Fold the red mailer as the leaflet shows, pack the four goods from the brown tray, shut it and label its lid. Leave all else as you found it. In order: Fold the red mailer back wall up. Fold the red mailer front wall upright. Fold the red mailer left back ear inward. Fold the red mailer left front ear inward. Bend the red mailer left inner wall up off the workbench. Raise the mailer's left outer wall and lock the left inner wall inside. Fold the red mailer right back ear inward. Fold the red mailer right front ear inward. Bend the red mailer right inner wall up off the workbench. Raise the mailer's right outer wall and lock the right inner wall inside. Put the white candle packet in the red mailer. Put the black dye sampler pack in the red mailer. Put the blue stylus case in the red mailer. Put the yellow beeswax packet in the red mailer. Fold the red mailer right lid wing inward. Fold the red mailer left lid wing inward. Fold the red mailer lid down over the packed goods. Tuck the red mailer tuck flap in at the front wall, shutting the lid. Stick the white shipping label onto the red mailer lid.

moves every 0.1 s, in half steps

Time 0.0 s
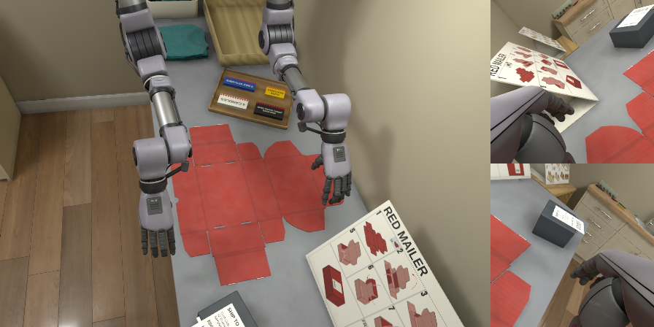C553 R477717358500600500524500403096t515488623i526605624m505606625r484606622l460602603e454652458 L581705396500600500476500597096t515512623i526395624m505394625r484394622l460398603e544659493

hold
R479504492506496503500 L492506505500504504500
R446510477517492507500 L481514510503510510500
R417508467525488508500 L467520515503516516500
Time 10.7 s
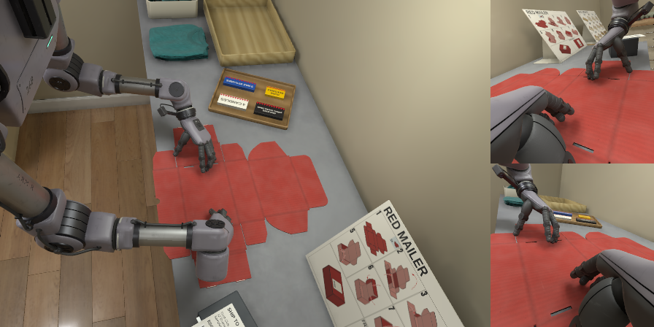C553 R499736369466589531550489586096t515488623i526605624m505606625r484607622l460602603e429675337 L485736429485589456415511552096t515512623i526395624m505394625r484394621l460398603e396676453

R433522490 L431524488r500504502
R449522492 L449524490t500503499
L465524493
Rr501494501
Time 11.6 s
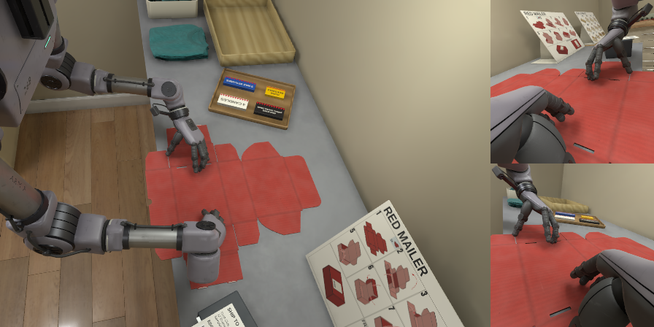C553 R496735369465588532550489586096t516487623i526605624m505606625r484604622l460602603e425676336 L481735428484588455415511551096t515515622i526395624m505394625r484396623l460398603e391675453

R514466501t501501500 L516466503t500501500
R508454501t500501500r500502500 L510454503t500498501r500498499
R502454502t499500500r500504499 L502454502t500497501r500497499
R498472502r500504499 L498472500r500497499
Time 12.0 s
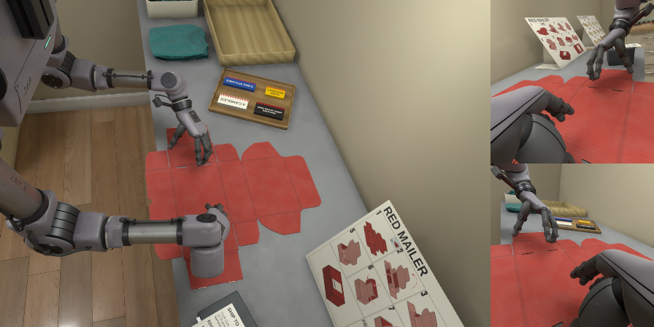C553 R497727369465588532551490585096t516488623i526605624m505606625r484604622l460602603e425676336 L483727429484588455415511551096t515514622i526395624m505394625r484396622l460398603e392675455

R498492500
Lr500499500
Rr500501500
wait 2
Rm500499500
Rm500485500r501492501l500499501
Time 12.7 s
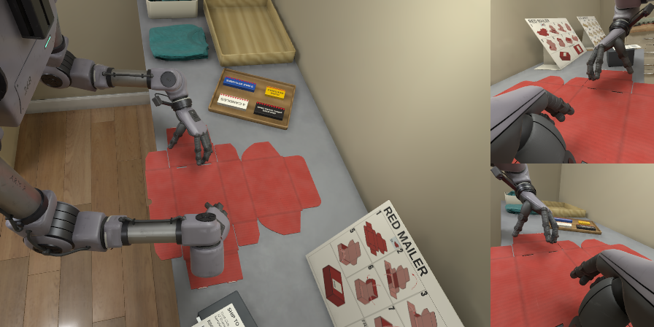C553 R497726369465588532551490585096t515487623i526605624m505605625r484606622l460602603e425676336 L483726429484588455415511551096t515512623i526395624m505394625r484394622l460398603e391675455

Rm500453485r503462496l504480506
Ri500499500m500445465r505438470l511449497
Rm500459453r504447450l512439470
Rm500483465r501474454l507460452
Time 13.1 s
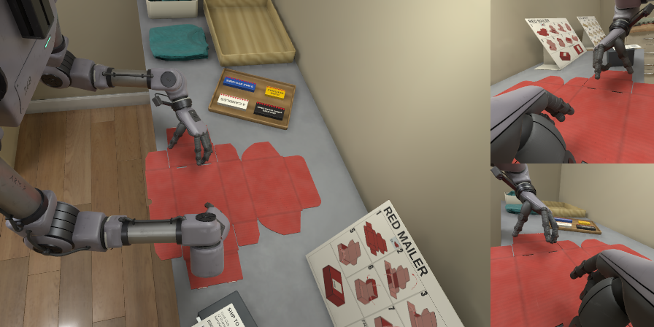C553 R497726369465588532551490585074t515487623i526604625m505548592r489545594l471550599e425676336 L483726429484588455415511551096t515512623i526395624m505394625r484394622l460398603e391675455

Rm500495483l502486463
Rr500498492
Rr500500495l500500495
Rm500500499l500501497 Lt517518491i501491496m500514500r501509501l502509505
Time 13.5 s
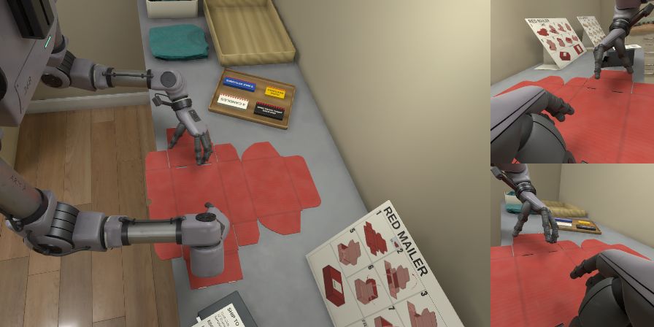C553 R497726369465588532551490585071t515487623i526604624m505543575r489539568l473537562e425676336 L483726429484588455415511551096t515512623i526395624m505394625r484394622l460398603e391675455

Lt517520490i501493497m500517501r502517503l503512506
Lt517516491i501493497m500514502r502517502l503514505
Lt518507493i501493496m500517498r502517501l503514504
Lt518502495m500517498r502517499l503514503
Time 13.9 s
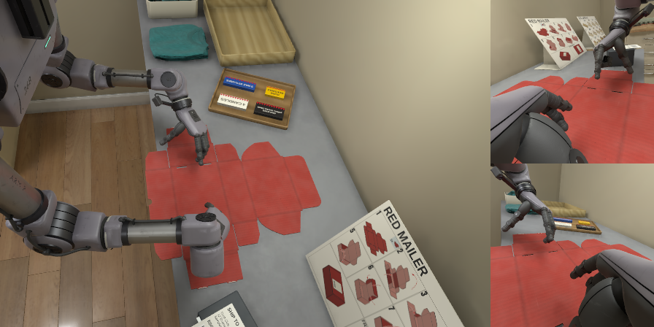C553 R497726369465588532551490585071t515487623i526604624m505544574r489540566l473537560e425676336 L483726429484588455415511551096t541531612i527387621m505417625r486416624l465419611e391675455

Lt518501494i501493496m500516497r501517498l503514502
Lt517500493m500516495r501516497l503515501
Lt517500492i501493496m500515494r501516496l503515500
Lt517498492i501493496m500515493r501515495l503515499
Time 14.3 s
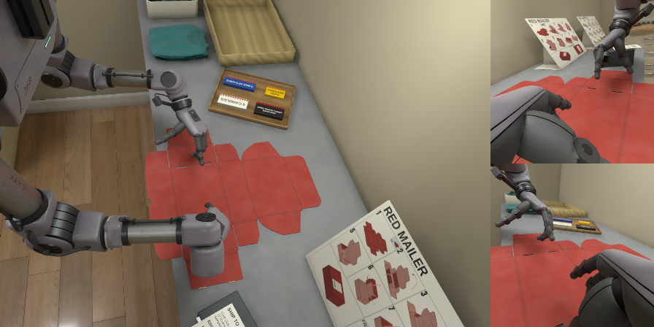C553 R497726369465588532551490585071t515487623i526604624m505544574r489540566l473537560e425676336 L483726429484588455415511551096t563531604i527383619m505438619r488438620l469439612e391675455

Lt517497492i501493496m500514493r501515494l503514498
Lt516497491i501493496m500513492r501514493l503514497
Lt515496490i501494496m500512491r501514492
Lt514498487i501494495m500511490r501513491l501504499
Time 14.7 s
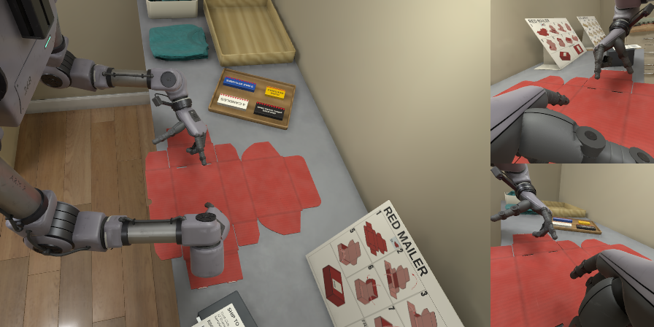C553 R497726369465588532551490585071t515487623i526604624m505544574r489540566l473537560e425676336 L483726429484588455415511551096t584526592i528376615m505454609r489456611l472455609e391675455

R492500503502500498500t500503501i499492501 L509500509504506496500t514497487i501494495m500510489r501512490
R479500508505502492500t500507501i499489501 L527498528507516491500t513495487i501494495m500509489r501511490
R467500511507506487500t500510501i499488501 L540498543511524489500t512495487i501494495m500508488r501510489
R461500513507506487500t500511500i499489496 L542500546515528487500t512494486i501494495m500507488r501509488
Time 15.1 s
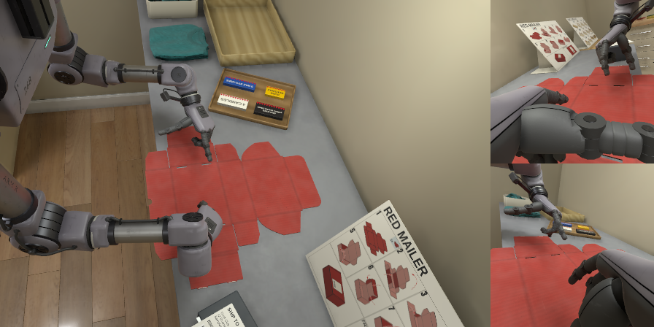C553 R492726371471589536552483583056t515496624i525592626m505544574r489540566l473537560e418677336 L489726435485591463423513563086t601521575i528373613m505466594r490470598l472455609e398675460

R463500511507504487500t499510498i499489491 L540500543515528487500t511493486i501494495m500506488r500508488
R463502511507504487500t500510493i500490487 L540498543513528487500t510493486i501494495m500505489r500506489
R463502511507506489500t500510489i499491488 L540498545513526485500t509493485i501494495m500502491r500503491
R463502511507506489500t500510486i499491493 L540500545513526485500t508493484i501494495m500500493r500501494
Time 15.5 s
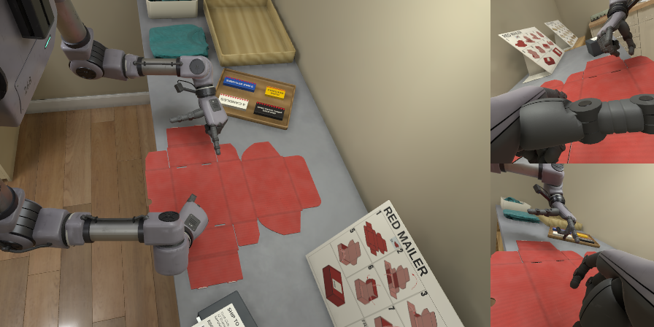C553 R484726374481589541554474580035t515510616i524577611m505544574r489540566l473537560e405677338 L498726445489596475439513578074t615508559i529367608m505471580r491477584l472455609e410674466

R465502511507504487500t500510490i499491497 L538500543513526487500t506495483i501494495m500499495r500499495
R465502511507504487500t500510495i499490499 L540498545513526487500t505496482i501495495m500498496r500499495
R465504511507506487500t500511499i499489500 L538500547513526487500t504495482i501495495m500498496r500499495
R463506511505506488500t500511500i499489500 L538500547513526487500t502496487i501495495m500498496r500499495
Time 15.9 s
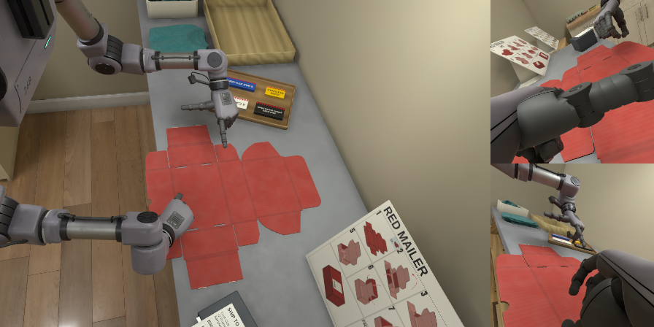C553 R477727376492588546554465577016t515523609i522564610m505544574r489540566l473537560e394675338 L507726456495599486458511590068t622499538i530362603m505469574r490476578l472455609e422672470

R465504511505504490500t500510500i499495500 L538500547513526487500i501495494m500497496r500498495
R465504511507504489500t500507500i499495500 L538500549513526487500t500501496i501495494m500497496r500498496
R469506511507504489500t500505500 L536500547513524489500i501495494m500497496r500498496
R469508511505504490500t500505500 L534500547513522489500m500497496r500498496
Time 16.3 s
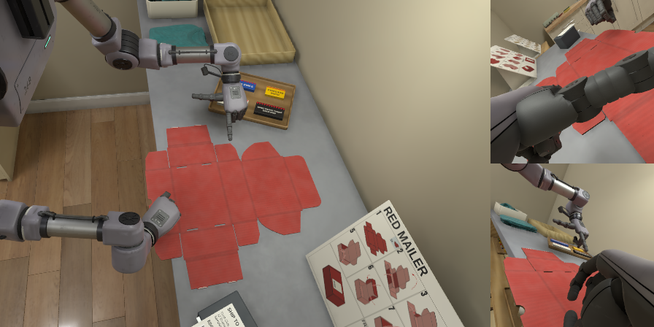C553 R470728379500587550553458574003t515532609i522558610m505544574r489540566l473537560e384673340 L515726467502600495477505597073t622499532i530356597m505465569r490474572l472455609e434668473

R473508508505504490500t501501498i500494497m500500499r500500499l500500499 L530500550511518489500m500497497r500498496
R478510506503504494500t500498500i500500499m500499500r500501500l500501500 L527502552507514493500m500497497r500498496
R484512503502502496500t500501500i500501500m500500501r500500501l500500501 L520506546506510495500m500497497r500497496
R496510504502500498500t500504499i500498499m500500499r500500499l500500499 L513508531m500497497r500497496
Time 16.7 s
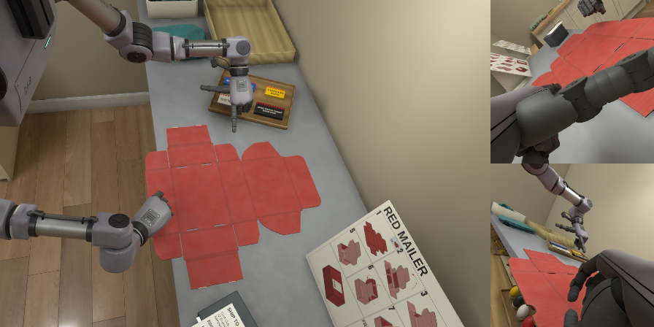C553 R466730380506585552552453571001t516533608i522557609m505543574r489540566l473538560e379670340 L521727477507600499486501599076t622499532i531355595m505461565r490470566l472455609e443663475

R498512500t501512495i499491495m500500497r500500497l500500497 L504516520r500497497
R500514498t500501500i500500501m500501500r500500499l500500499 L501526516r500497497
R500516500i500505503m500500501r500500501l500500501 L503530516r500497497
R500518500m500500502r500500502 L501532514r500497497
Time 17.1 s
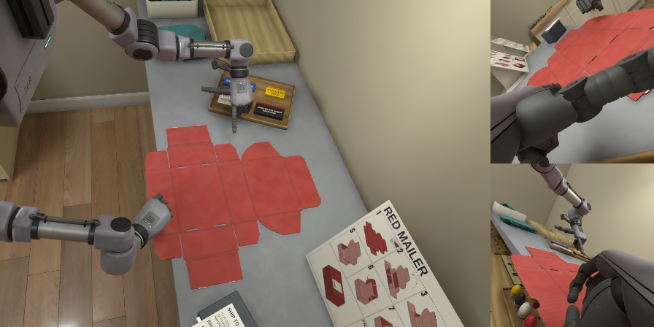C553 R466733380506585552552453571000t516537608i522556609m505544574r489540565l473538559e380671339 L521732481507600500486501599077t622499532i531355595m505460564r489466562l472455609e447661476

R500514500 L501524508r500497497
L498514502r500497497
hold
hold
Lr500499500
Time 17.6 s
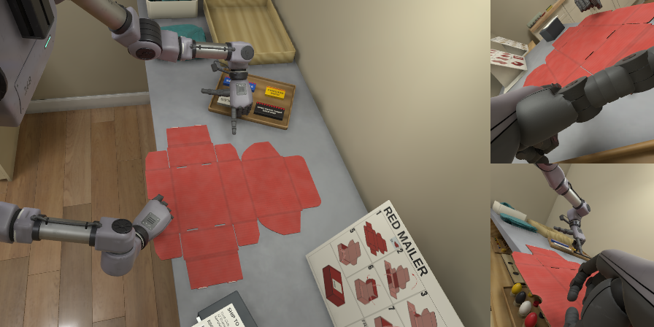C553 R466734380506585552552453571000t516535608i522558610m505543574r489540566l473538559e380671339 L521735481507600500486501599077t622499532i531355595m505460564r489463559l472455609e449660476

R500506500 L500500500
R500514500 L500500502
R500520500 L502500504
R500522500 L502500504
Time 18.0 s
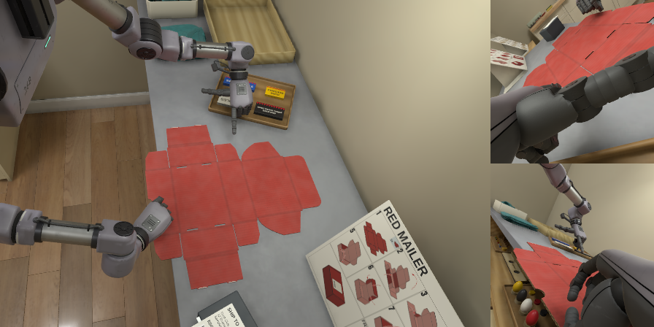C553 R466737380506585552552453572000t516535608i522558610m505543574r489540566l473538559e381672338 L521735482507600500486501599077t622499532i531355595m505460564r489462559l472455609e450659476

R500520500
R500518500 L500500502
R500516502
R500514502t499499501 L502500502
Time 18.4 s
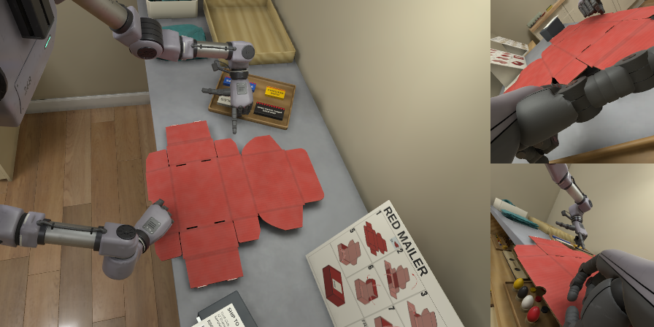C553 R466741380506586551552454572000t516536608i522558610m505543574r489540566l473538559e383672338 L521735482507600500486501599077t622499532i531355595m505460564r489462559l472455609e450659476

R500510502 L500502502
R498508502t499498501 L500502500
L500502498
L502502496
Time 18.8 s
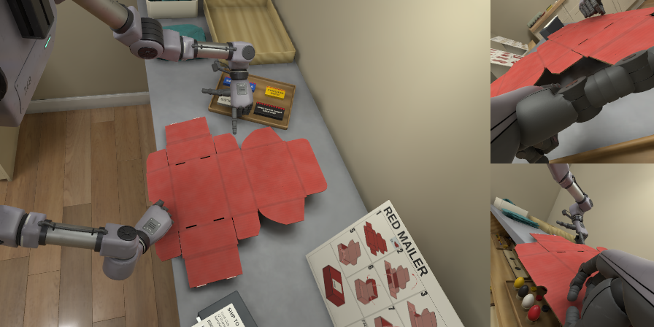C553 R466742380506586551552454572000t515537608i522558610m505543574r489540566l473538559e384673338 L522736482507600500486501599077t622499532i531355595m505460564r489462559l472455609e451659476

R500502500 L503506488
Rt500497502 L504512476
L506514457
L509514443
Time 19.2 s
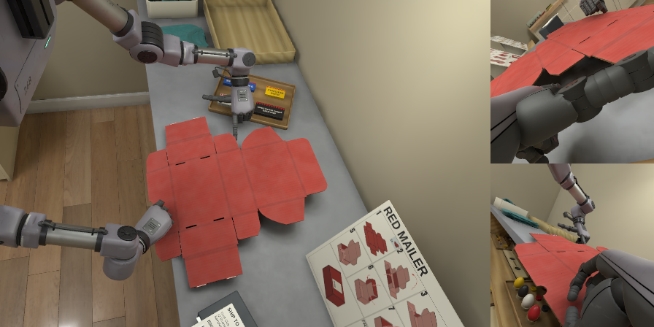C553 R466742380506586551552454572000t516536608i522558610m505543574r489540566l473538559e384673338 L523738475507600500486501599077t622499532i531355595m505460564r489462559l472455609e451660472

L508512431
L506508429
R498498502t499496502 L507502439
R498488502 L504498459i500499499
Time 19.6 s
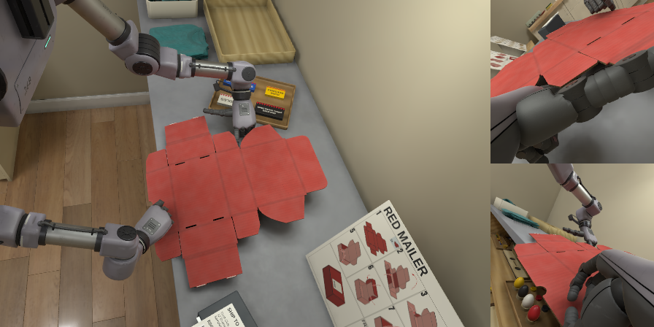C553 R466742380506586551552454572000t516536609i522558610m505543574r489540566l473538559e384672338 L524739462507600500486501599077t622499532i531355595m505460564r489462559l472455609e450664464

R500476502t498497501 L500500482i500498497
R502468502502500500500 L499500494i501496494
R515462507506502497500t500501499 Li501496493
R533458515510504495500t501502499
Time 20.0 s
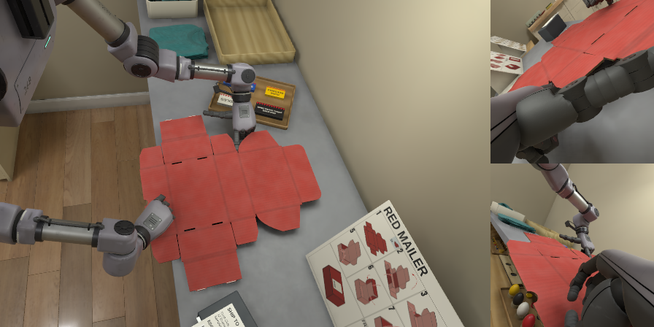C553 R468734381507584554552451570002t515533609i522558610m505543574r489540566l473538559e382672339 L524739460507600500486501599078t622499532i531352592m505460564r489462559l472455609e449664462

R548462522514506495500 Li501496493
R558468525517506492500
R562480525519508490500
R564490522519508490500 Li501496494
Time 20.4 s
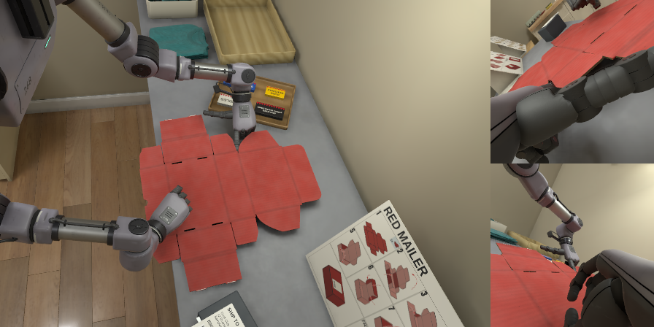C553 R480728386514577562552441562001t515535609i522558610m505543574r489540566l473538559e389674340 L524739460507600500486501599078t622499532i531351589m505460564r489462559l472455609e449664462

R564496522519510490500 L502500500
R564498520519510488500 Li500499497
R552508516513508491500 Li499505507
R527520510506502495500 L500500500i499510514
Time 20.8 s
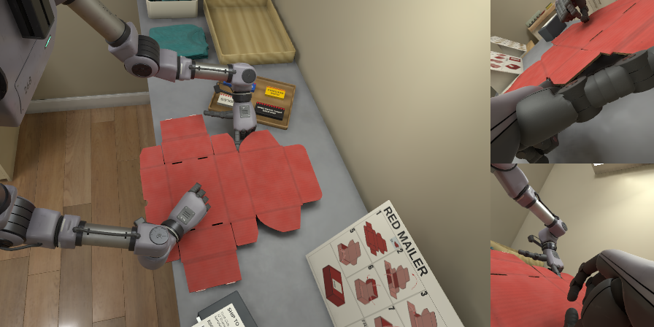C553 R494728391524567571551430549001t515535609i522558610m505543574r489540566l473538559e400676339 L525739460507600500486501599078t622499532i531352590m505460564r489462559l472455609e449664462

R510528505 L500500500i499510512
R504530502 L502500502i499510511
R500532500t500501500 Li499509509
R500532500 Li500503504
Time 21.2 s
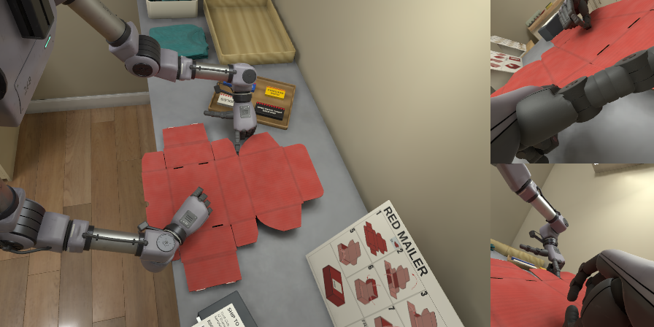C553 R495734391524567571551429550000t516538608i522558610m505543574r489540566l473538559e406677338 L525739460507600500486501599071t622499532i529367607m505460564r489462559l472455609e450664462

R498530502 Li500497498
Rt498495501 Li502488488
hold
Rt496490504 Li502488487
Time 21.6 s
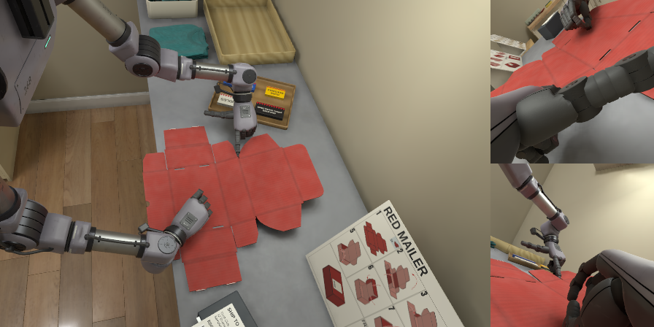C553 R495736391524567570551430550000t518542605i522558610m505543574r489540566l473538559e407677337 L525740460507600501486500599071t622499532i529365605m505460564r489462559l472455609e450664462

Rt496489504 Li501488487
Rt496487505 Li501488487
Rt495487505 Li501489487
Rt495486505 Li501489486
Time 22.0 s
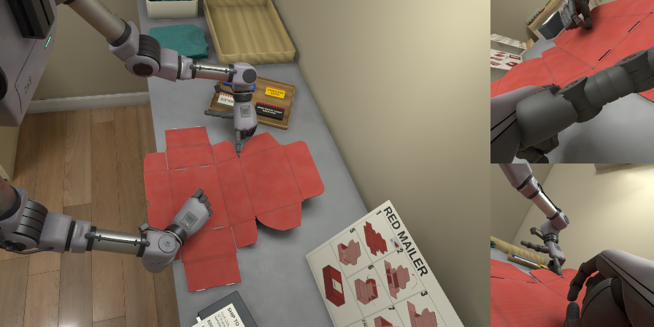C553 R495736391524567570551430550000t517540606i522558610m505543574r489540566l473538559e407677338 L525739461507600501485500599074t622499532i530360601m505460564r489462559l472455609e450664462

Rt495486505 Li501489486
Rt495485505 Li501489486
Rt495484505 L497498492i501490486
Li501493489
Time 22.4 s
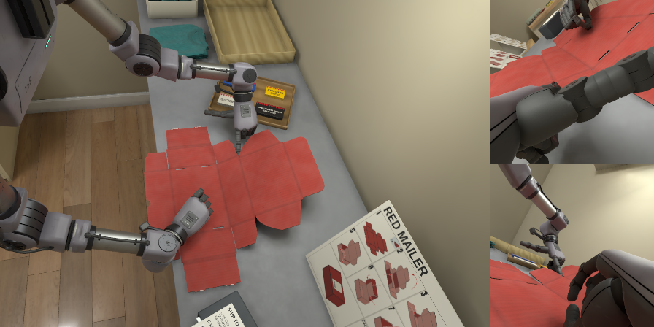C553 R496735392524567570551430550000t516538607i522558610m505543574r489540566l473538559e407677338 L525739461507600501485500599077t622499532i531354594m505460564r489462559l472455609e450664462

Rt495484505 Li501496493
Rt495483504 Li501496493
Li501496494
Rt495483504
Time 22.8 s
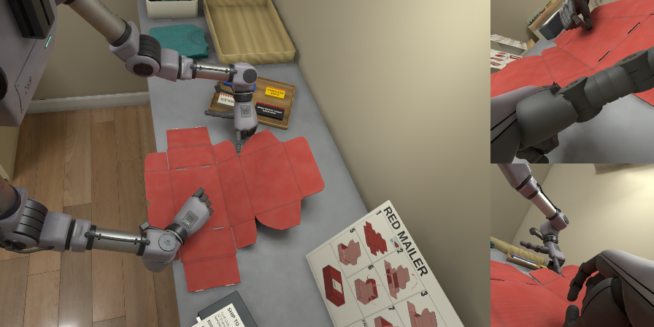C553 R496735392524567570551430550000t516538607i522558610m505543574r489540566l473538559e407677338 L526739461507600501485500599076t622499532i530356596m505460564r489462559l472455609e450664462

R492522501t495483504 L493500491
R492524501t494482504 L489498485i501496494
R492526501 L484500479494502497500
L478504478487502493500i501496494
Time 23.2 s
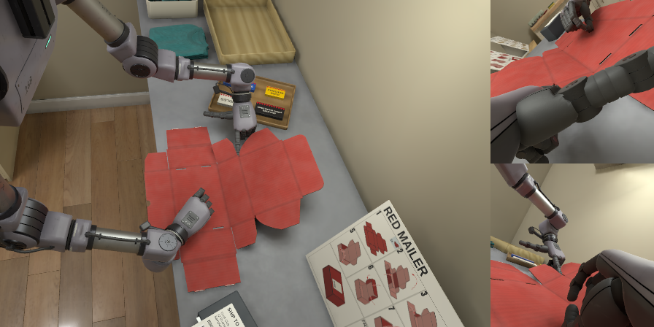C553 R496735392523568570552431550000t517538607i522558610m505543574r489540566l473538559e407677338 L525739459509600498484503599075t622499532i530357598m505460564r489462559l472455609e448665462

Rt493481504 L474506480479502490500
Rt492482504 L470508481475504488500i501495494
L470502483475504490500
R490526503t492482505 L470494479477504492500i501496494
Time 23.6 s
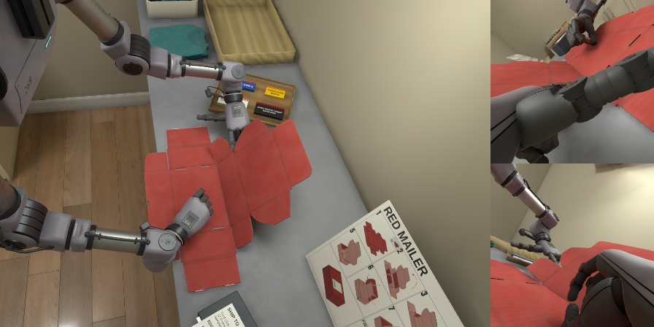C553 R496735391523568569552431550000t517538606i522558610m505543574r489540566l473538559e406677338 L520739455516597481485521597075t622499532i530357598m505460564r489462559l472455609e442667466

Rt492484504 L466488477486504497500
Rt492485503 L464482477495504507500
Rt492485502 L462480479501502510500i501496494
Rt492485503 L460480483505500510500i500497495
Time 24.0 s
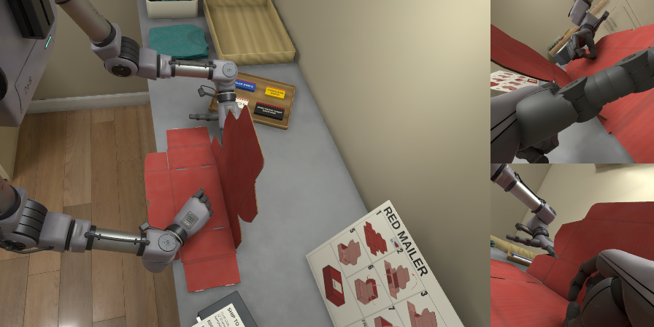C553 R496736391523568569552431550000t517540604i522558610m505543574r489540566l473538559e406677338 L513736451512597479485523596076t622499532i531355595m505460564r489462559l472455609e434670467

Rt492486503 L455484486507498511500i500499498
L457488488509496513500i500501501
Rt493486503 L455492488509496511500i500502504
L453498490511496509500i499504506
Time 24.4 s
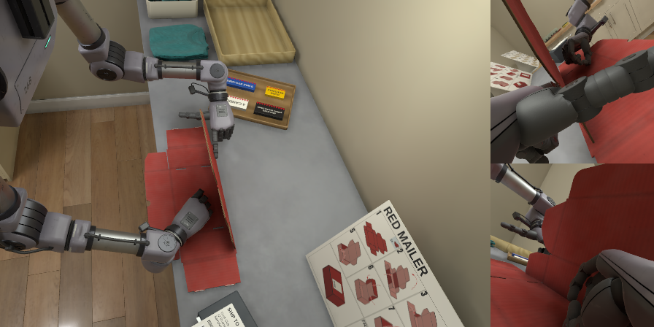C553 R495736391523568570552431550000t517541603i522558610m505543574r489540566l473538559e406677338 L504733449504599485479515597076t622499532i530357597m505460564r489462559l472455609e424673465

L453504492510496505500i499505506
L457510492510496503500
Li500504504
L496502500502502500500i500501501
